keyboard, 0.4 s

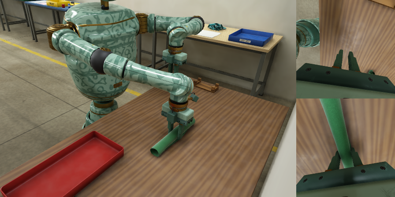R 119 552 696, 0 100 -1, 77 -1 -64, 32. L 134 456 1037, 0 100 0, 77 0 -64, 18. Base. Camera 571, 1 50 87, 100 -2 0

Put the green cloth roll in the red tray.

R> a14 r70 w6 x10
